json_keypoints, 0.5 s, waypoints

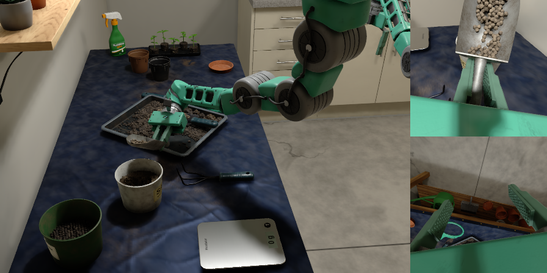R 378 -429 268, 7 7 -99, -100 2 -7, 104. L 418 469 129, -58 75 -32, 81 56 -14, 17. Base. Camera -627 980 913, 70 -47 -54, -56 -83 -2
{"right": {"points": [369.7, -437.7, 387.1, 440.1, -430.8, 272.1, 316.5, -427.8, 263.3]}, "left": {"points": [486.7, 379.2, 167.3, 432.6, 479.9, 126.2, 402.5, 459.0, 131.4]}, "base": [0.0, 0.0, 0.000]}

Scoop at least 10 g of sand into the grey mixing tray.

{"right": {"points": [369.6, -437.9, 387.3, 440.0, -430.9, 272.3, 316.4, -428.0, 263.6]}, "left": {"points": [473.0, 303.6, 187.3, 447.4, 411.8, 141.1, 428.3, 406.8, 144.1]}, "base": [-0.2, 0.1, 0.000]}
